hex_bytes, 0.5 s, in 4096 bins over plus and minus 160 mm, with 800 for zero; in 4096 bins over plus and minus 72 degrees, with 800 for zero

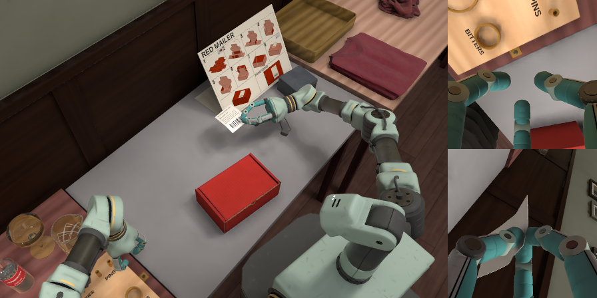R 70 1020 877, -94 11 -33, -10 -99 -4, 0, tips 0 -7 147, 6 4 146, -6 5 146. L -261 997 387, 0 100 1, -80 -1 60, 29, tips 0 23 146, 19 -11 146, -19 -11 146. Base. Camera 1185, 0 81 59, 100 0 0

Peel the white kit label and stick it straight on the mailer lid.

800800800800800800FFF8008008008147EB80C800800800800804802800800800CC18008008008008008008008008007BFB0F809
